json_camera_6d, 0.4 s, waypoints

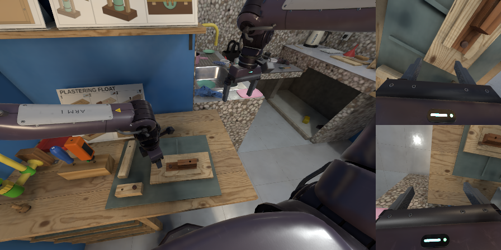R 206 -122 519, 0 70 71, -94 24 -24, 110. L -144 150 566, -3 65 76, 51 67 -55, 73. Base. Camera 587, 0 -70 -71
{"right": {"position": [0.206, -0.122, 0.519], "rotation": [0.345, 0.667, -0.660, -0.939, 0.244, -0.243], "gripper": 0.110}, "left": {"position": [-0.144, 0.150, 0.566], "rotation": [0.861, -0.367, 0.352, 0.508, 0.667, -0.545], "gripper": 0.073}, "base": [0.000, 0.000, 0.000]}

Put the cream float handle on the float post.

{"right": {"position": [0.206, -0.122, 0.519], "rotation": [0.344, 0.668, -0.660, -0.939, 0.245, -0.242], "gripper": 0.110}, "left": {"position": [-0.233, 0.127, 0.589], "rotation": [0.412, -0.655, 0.634, 0.911, 0.318, -0.263], "gripper": 0.073}, "base": [0.000, 0.000, 0.000]}
